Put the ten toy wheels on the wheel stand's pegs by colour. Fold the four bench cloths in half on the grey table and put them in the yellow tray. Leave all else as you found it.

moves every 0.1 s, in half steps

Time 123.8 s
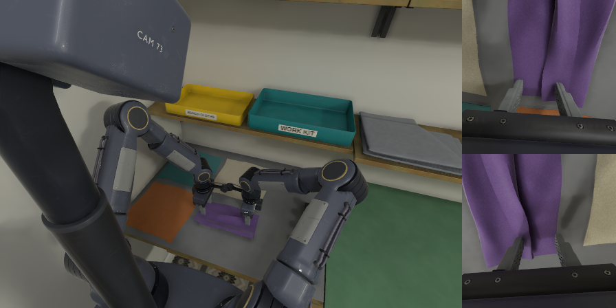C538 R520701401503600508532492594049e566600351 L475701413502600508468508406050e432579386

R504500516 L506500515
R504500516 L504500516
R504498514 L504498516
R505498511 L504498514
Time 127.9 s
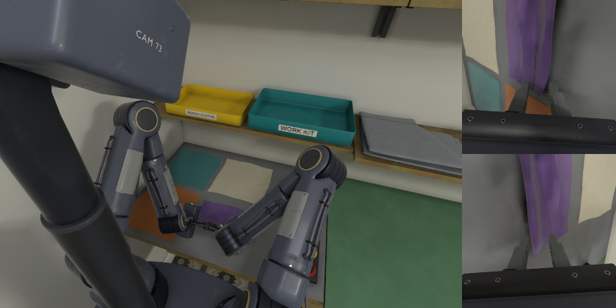C538 R512695379521576561525436572030e553594356 L469695393521577561475564427030e440578383

R498516494506500498500 L497516493506500498500
R498510496504500498500 L498510494504500498500
hold
hold
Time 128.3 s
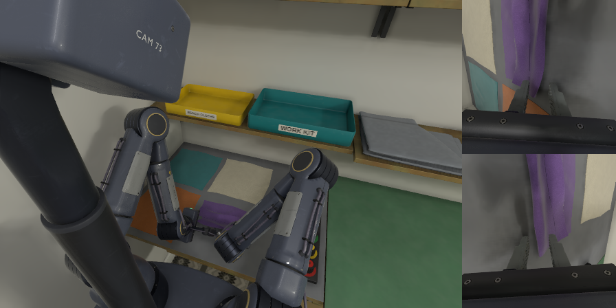C538 R512698378522575563524433571030e551599359 L469698392522575563476566429030e443584387

hold
R499500498
L499500498
L499500498502498499500
L500500500
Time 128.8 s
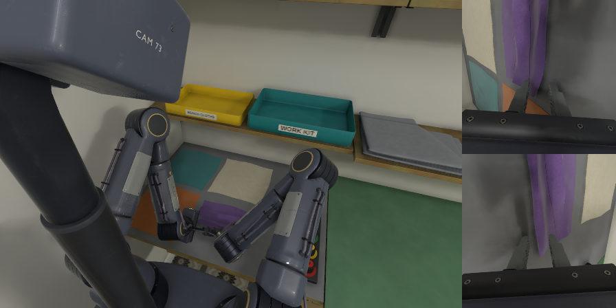C538 R512698378522575563524433571030e551599359 L469698392522574563477567429030e444584387

R500500500
R500502500 L500502500
hold
R500502500
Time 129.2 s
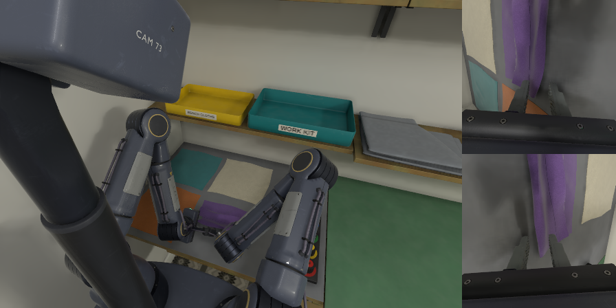C538 R512698379522575563524433571030e551599360 L469698393522574563477567429030e444585387

L500500500
R500502500 L500502500
hold
R499498498 L499498498
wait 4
R499500498
hold
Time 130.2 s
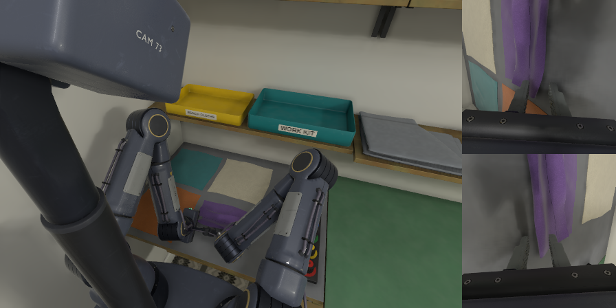C538 R512699379522575563524433571030e551599360 L469699393522574563477567429030e444585387

L500500500
R501500502
R502500504 L501500502
R503500507 L502500506
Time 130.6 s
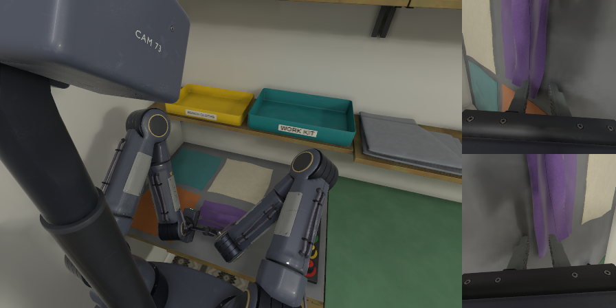C538 R512699379522575563524434571030e551599360 L469699393522574563477567429030e444585388

R503500507502500499500 L502500510
R505500511 L502500510
R505500511 L505500511
R504500514 L505500513503502501500
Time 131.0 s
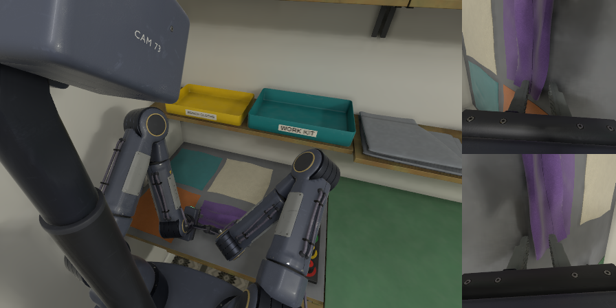C538 R513699381522574563524433570030e552599359 L470699395522574563477567429030e443584387

R504500514 L505500513
R504500514 L504500509
R504500509 L504500514
R505502511 L503500512
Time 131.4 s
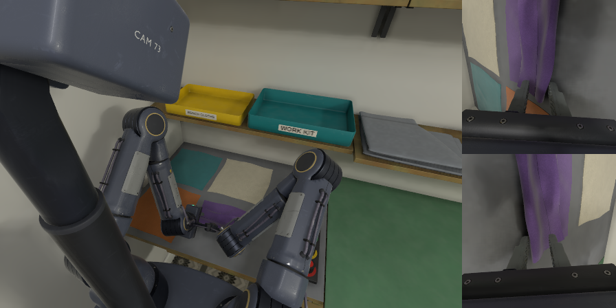C538 R514699383522574563524433570030e553598358 L471699397522574563476567430030e442584387

R505502511 L504500509
R503502512 L505500511
R502502510 L503500507
R504502509 L500500504
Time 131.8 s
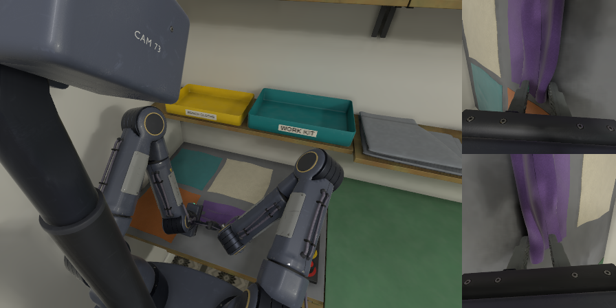C538 R514699385522575563524433571030e553598358 L471699399522574563476567430030e442583387

hold
R502502504
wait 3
R502502504501500502494 L502502499496500502495
R502504504497500503489 L502502499493498503490
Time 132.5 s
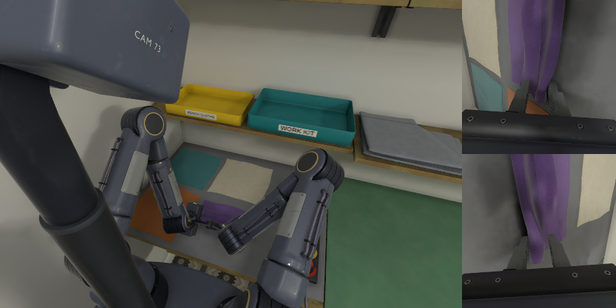C538 R514699385521575563524434571030e554597357 L471699399521575563475566429030e441583387

R502504504494500502500 L502502499492498501500
R502506504494500502487 L500504500492500501491
R499504498494500502500 L498502496493500503500
R498502496494500502494 L498502496494500502494
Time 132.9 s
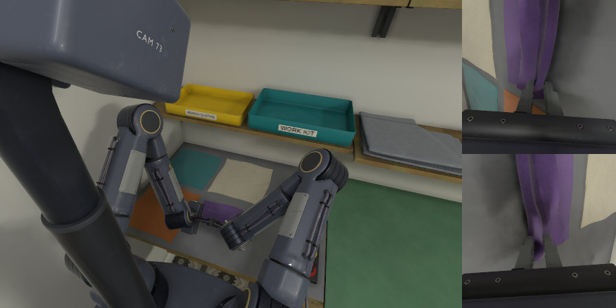C538 R515700386520578559526438574015e555596356 L471700399520579558475561425016e440581385

R498502496493500503500 L499504498494500502500
R498502496493500503497 L499504498493500503497
R498502496492500501500 L501504497493500503500
R498504496493500503500 L498504496492500501500
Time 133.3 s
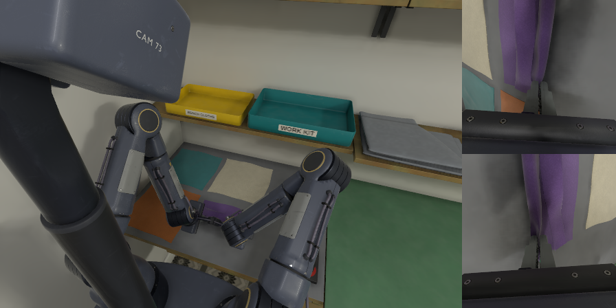C538 R514701385518582555527442577003e556595355 L471700399518582554474557422002e439579384

R499504498493500503500 L498504496492500501500
R501504497494500502500 L499506498493500503500
R500502496496500502500
hold
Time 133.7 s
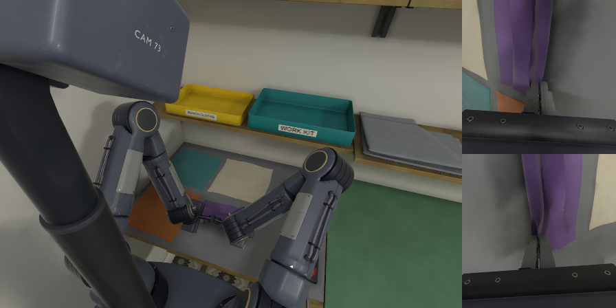C538 R514701385517584552528446579003e557594354 L471701399517585551473553420002e439578383

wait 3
L500502500
R501498497 L500500500
R501494497 L501496502
R501492497499500498500 L500490500
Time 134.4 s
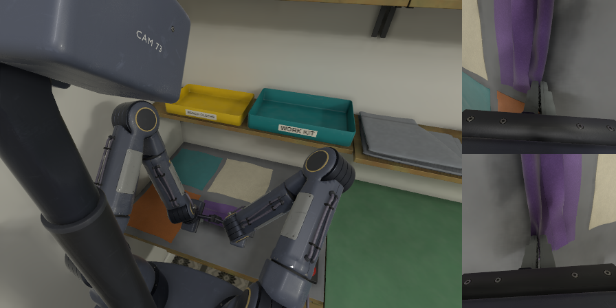C538 R514700385517584551528446580003e557593353 L471700399517585550473553420002e439577383

R498488496 L499486498
R499486498 L499486498
R499486498 L501488497500500500495
R499488498 L501490497
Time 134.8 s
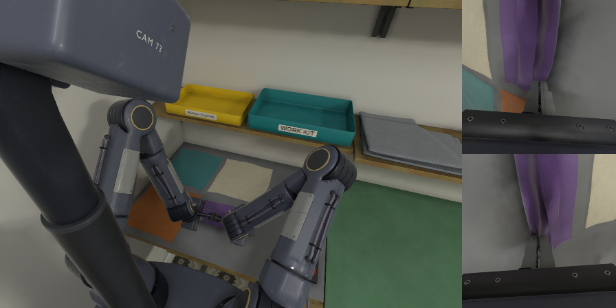C538 R514698385517584551527446580002e557591352 L471698399517585550473553420002e437575381

R499492498 L499492498
R498494501
L500496500
hold
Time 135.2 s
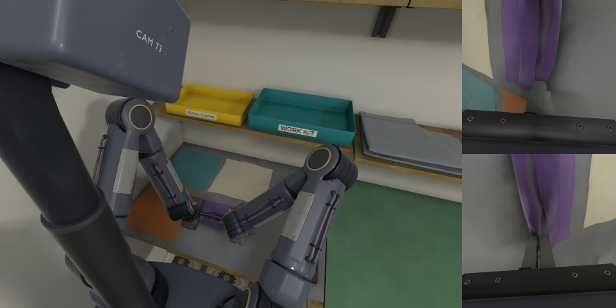C538 R514697385517584551527446580002e556590351 L471697399517585550473553420000e437574380

hold
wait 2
L497498499496500502534
L497498499493500503500
L499496503487500505500
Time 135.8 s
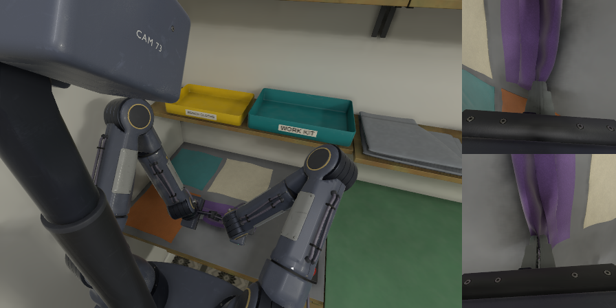C538 R514697385517584551527446580002e556590351 L471697399516586548472551418006e437572379

L499494503482500508500e517472463
L501492502479500507500
L497494497477500507500
L501492502481500506500e559478445
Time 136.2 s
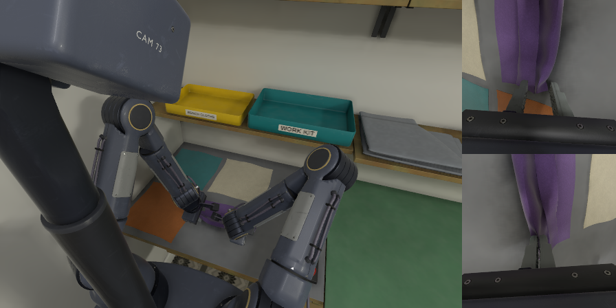C538 R514697385517584551527446580002e556590351 L470696399511593535470536412034e442567370

L506490508486500504500e526490474
L504496505488500503500e476504516
L497500499486500504500
R499498498 L497502497485502506500
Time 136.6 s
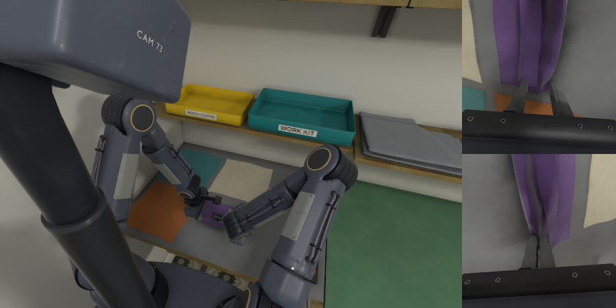C538 R514697385517584551527446580002e556590351 L471695401509596525469527409034e440566370

L498508496485502506500
L500516496486500504500
L498518496490500502500
L499514498493500503500
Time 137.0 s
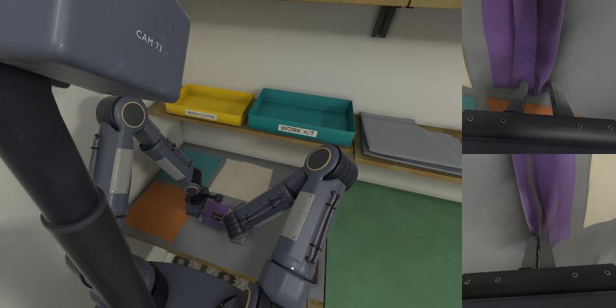C538 R514697385517584551527446580002e556590351 L471698400506599516468517407034e434571377

L499508498494500502500
L499506498496500502500
hold
hold
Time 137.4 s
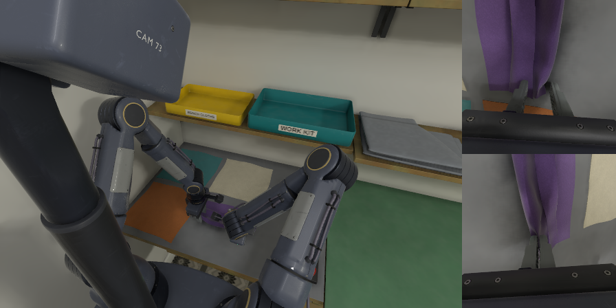C538 R514697385517584551527446580002e556590351 L471699400504599513468513406034e433572379

hold
L499494498
L497492499502500499496
L497494497
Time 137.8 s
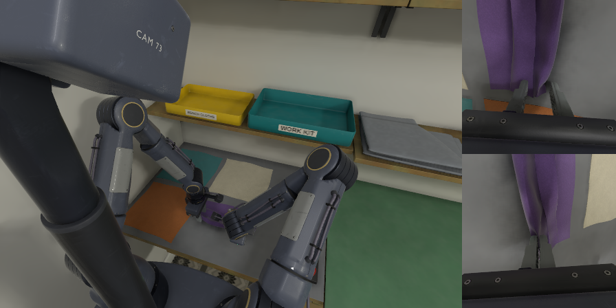C538 R514697385517584551527446580002e556590351 L471698400505599513468514406034e433572379

L498498496500500500492
L498498496
L498498494500500500492
L497498493
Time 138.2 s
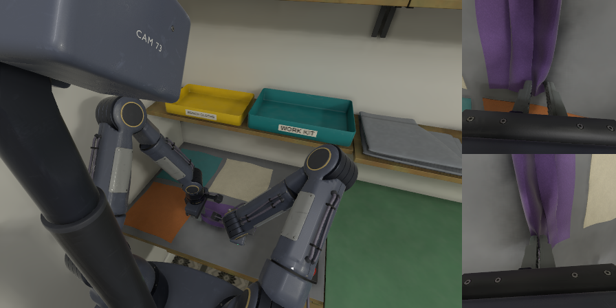C538 R514697385517584551527446580002e556590351 L471698400504599513468514406023e433571378

L498498494502500499496
L498500494
L498500494500500500496
L498500494
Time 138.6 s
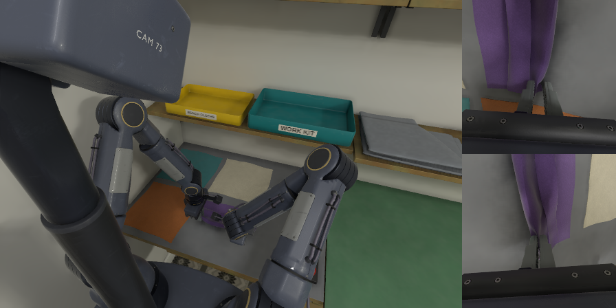C538 R514697385517584551527446580002e556590351 L470698399505599513468514406015e433571378

L498502496500500500496
L498504496
L498504496500500500490
L502502499
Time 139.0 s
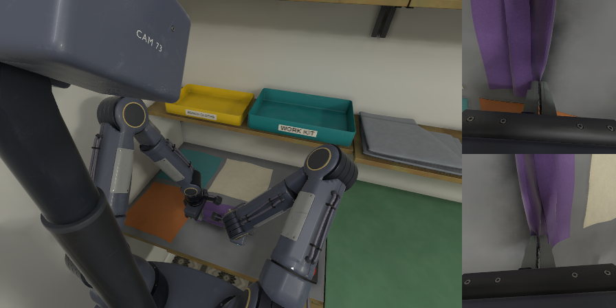C538 R514697385517584551527446580002e556590351 L470699398505599513468514406002e434571378

L503502501
L501502502
hold
hold
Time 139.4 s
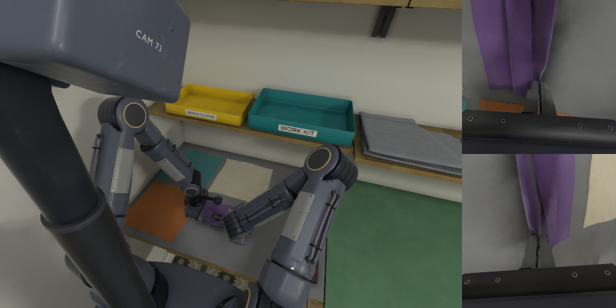C538 R514697385517584551527446580002e556590351 L470700399505599513468514406002e434572378

hold
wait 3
R500494500498500501500 L502494499502500499500
R500488500496500502500 L503488501
R501480502494500502500 L501478502506500498500
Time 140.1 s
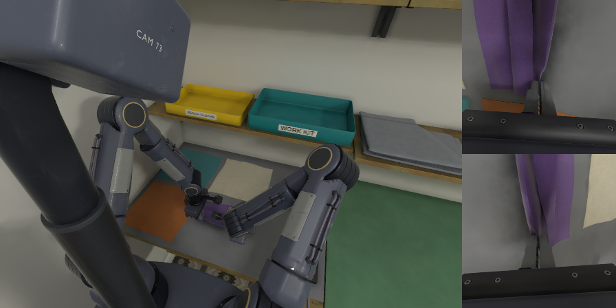C538 R514696385517585550528447580002e557588350 L471698399505599514468515406002e434571378

R502472504491500504500 L500470504508500499500
R504466505488500503500 L502462506510500498500
R503462507488500503500 L504458509510498498500
R503462512491500504500 L503458512509498496500
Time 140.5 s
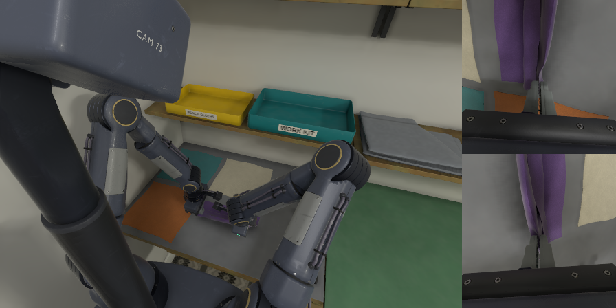C538 R515689386515589543529454584002e557580343 L471691401507598521469522408002e431566372

R506462515491500504500 L504460514507500497500
R508464518493500503500 L507460517507500497500
R506466519494500502500 L508462520508500499500
R508466518494500502500 L507462523506500500500
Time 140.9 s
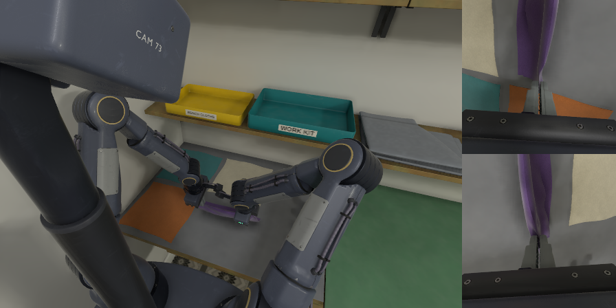C538 R516682390512592538530460587002e558576337 L472683405508596526469527409002e427563368

R508464520494500502500 L507462523506500498500
R507464521496500500500 L507462523506500498500
R508466520496500500500 L506462524507500497500
R508470518496500502500 L507466521506500498500
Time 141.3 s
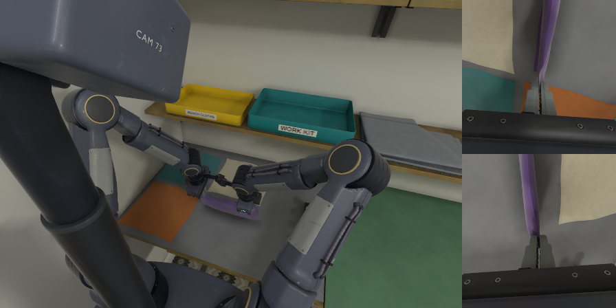C538 R518674395512593534530464588002e559574334 L474675410510595530470531410002e423561365

R506474515496500502500 L504472516506500498500
R505480511e510506498 L505478511
R503486507498500501500e509506501 L503486507
R502494504 L502492504
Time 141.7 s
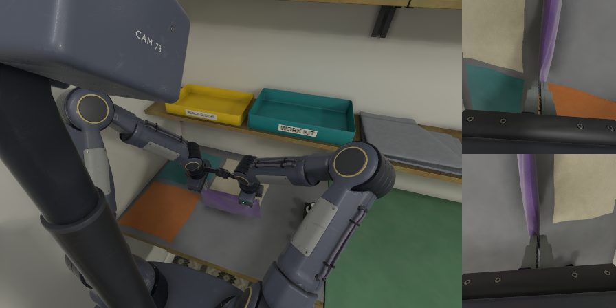C538 R519670398511594532530466589002e561574333 L475670413511594532470534411002e421560364

hold
L499498498502500499500
hold
R499498498
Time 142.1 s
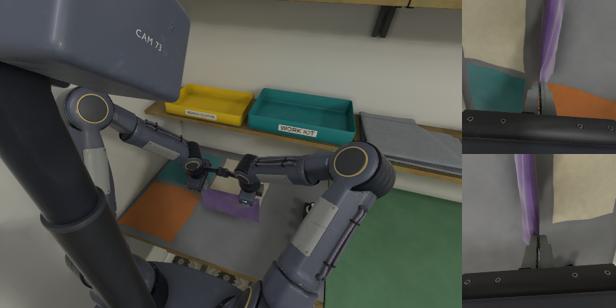C538 R519670398511594532530466589002e561574333 L475670413511594532470534411002e421560364

hold
hold
hold
hold
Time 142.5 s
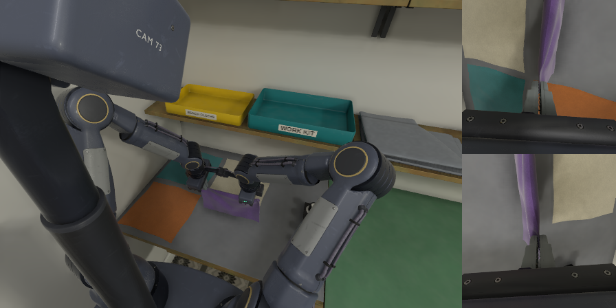C538 R519670398511594532530466589002e561574333 L475670413511594533470534411002e421560364

hold
hold
hold
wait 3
R501498502 L501498502
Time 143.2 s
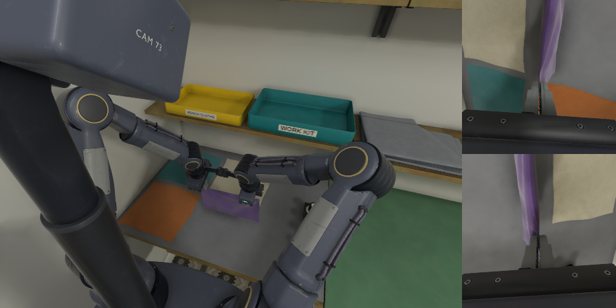C538 R519670398511594532530466589002e561574333 L475670413511594533470534411002e421560364

R503498507 L501498508
R506500515502500499500 L504500516502500499500
R507500523 L507500523
R510498528504500498500 L510500528504500500500
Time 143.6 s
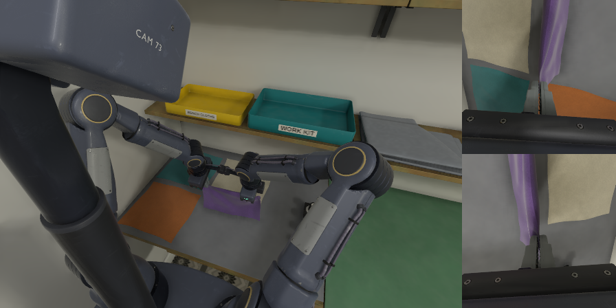C538 R521670402511594533530465589002e561575334 L476670417511594533470535411002e422561366

R511498532 L511500532
R511500532504500498500 L511498532504502498500
R511500532504500498500 L509498533504502498500
R511498532506500498500 L511498532506500498500
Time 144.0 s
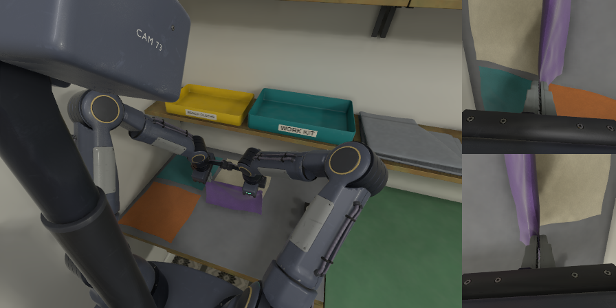C538 R523670410512593535530463588002e561577337 L479670425512593536470538412002e424563369

R511498532506500498500 L511500532
R509502533506500498500 L511502532506500498500
R509506527506500498500 L509506527506500498500
R502514510506500498500 L504514509507500497500
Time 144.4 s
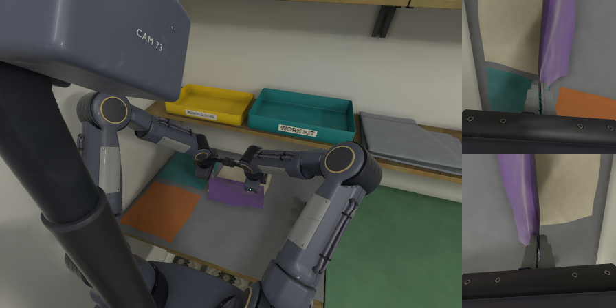C538 R525672416514591539529459586002e560580340 L481672431513591539471541414002e427566372

R496522491506500500500 L496522491507500497500
R493524479507500497500e500504504 L493526479508500499500
R493524477507500497500 L493526477506500500500
R492524475506500498500 L492522475506500498500
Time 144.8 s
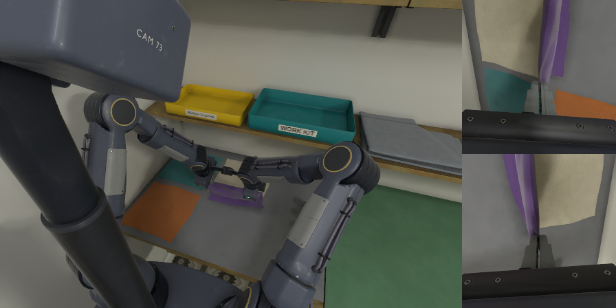C538 R524677412515589543529454584002e560580341 L480677427514589543471546416002e432565370

R491522473506500498500 L489522474506500498500
R491520473506500498500 L491520473506500498500
R491520473506500500500 L491520473506500500500e557496472
R491520473506500500500 L491520473506500500500e544500480
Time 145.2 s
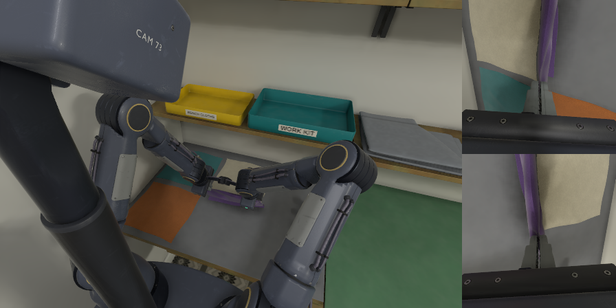C538 R522682407516587547528450582002e559580341 L478682422515587547471549418002e442563365

R491520473506500498500 L489520474506500498500e505506507
R489520474506500498500 L489522474506500498500
R489520474506500498500 L489520474506500498500
R491520473506500498500 L491520473507500497500
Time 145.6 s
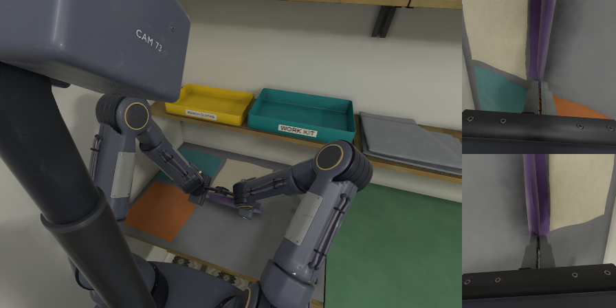C538 R520686402517585551527447580002e558581343 L476687417517585550472553420002e439565369

R491520473506500498500 L492520475507500497500
R491520473506500498500 L492520475506500498500
R491520473506500498500 L491520473506500498500
R491520473506500498500 L491520473506500498500
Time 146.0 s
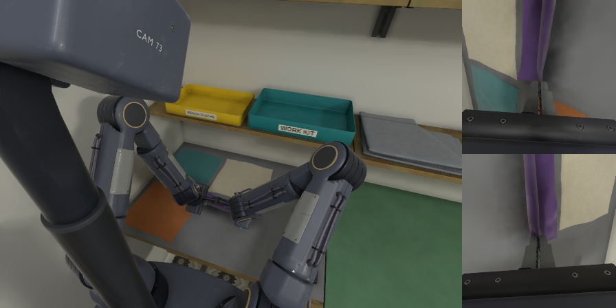C538 R518691396519582554526443578002e557584347 L474691411518582554473557422002e436569375

R491520473506500498500 L491520473506500498500
R491520473506500498500 L491520473506500498500
R491520473506500498500 L491520473506500498500
R491520473506500498500 L492520475507500497500
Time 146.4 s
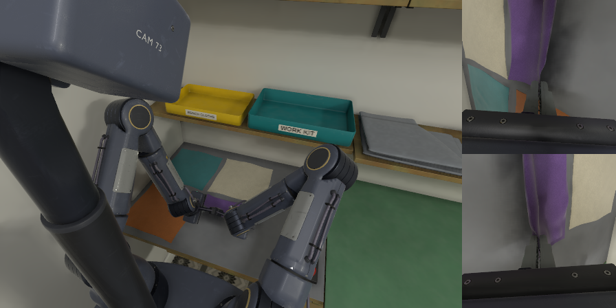C538 R517695391520579557526439575002e556589351 L472696406520580557474560425002e436575381

R491520473506500498500 L491520473
R493520477 L492518475506500498500
R493518477504500498500 L492516480506500500500
R493512483504500498500 L493512483e518520512
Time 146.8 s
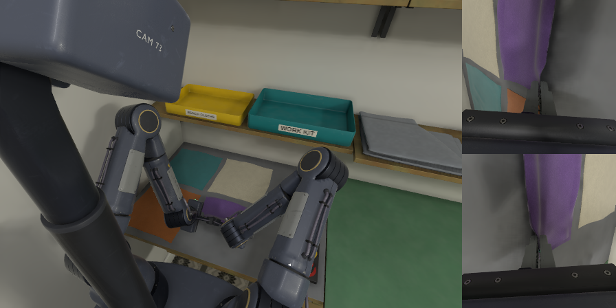C538 R515700386521577560525437573002e555595356 L471700401520577560475564427002e438581386

R495506489 L495508489502500499500e513512505
R500502494502500499500
L498500496
hold
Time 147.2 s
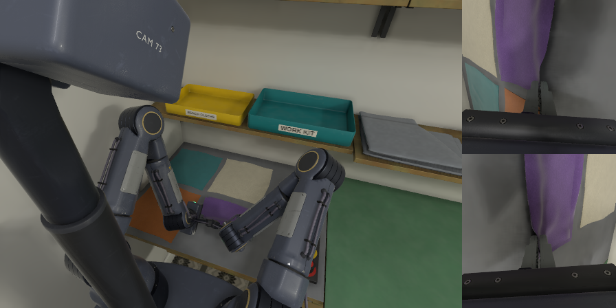C538 R515700385521577561524436573002e554597357 L470700400521577561475564427002e440583387

R499500498
hold
hold
R503498501500500500507 L501496502502500499510
R504498505500500500514 L502496506502500499515
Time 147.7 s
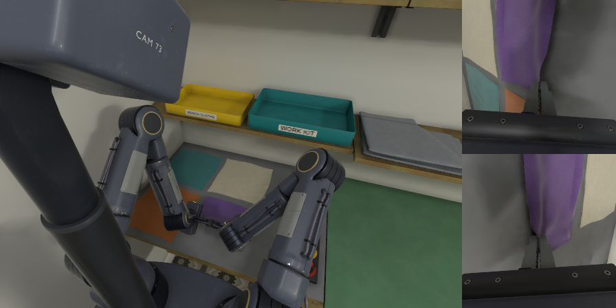C538 R515700386521577561524436573002e554597357 L471700401521576561475564428002e440583387

R502496506 L502494506
R502494506500500500521 L502492506500500500522
R501492502 L502492504
R499494498500500500516 L502494499500500500506
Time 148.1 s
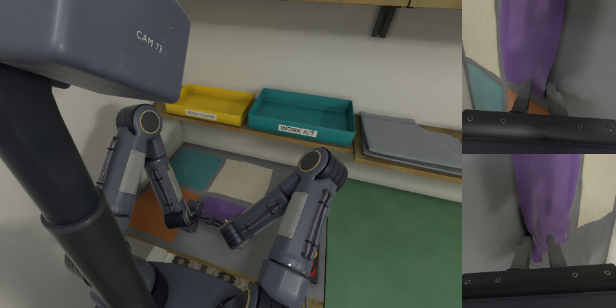C538 R515699387521577561525436573029e554596356 L471699402521576561475564428030e439581386

R498494494 L500494494
R496494491 L498494490
R495496487 L495496487
R493498483 L493498483
